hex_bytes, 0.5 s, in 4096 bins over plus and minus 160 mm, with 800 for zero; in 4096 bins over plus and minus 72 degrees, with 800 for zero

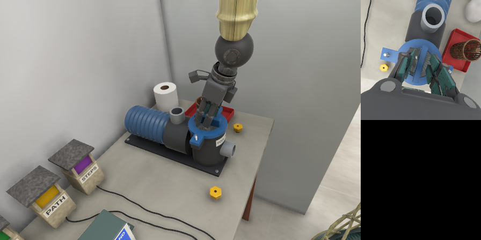R 35 406 526, -29 94 17, 49 0 87, 38. Base. Camera 596, -7 62 78, 99 11 0

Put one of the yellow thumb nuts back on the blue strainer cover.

8517FF721800800800A9E800800800
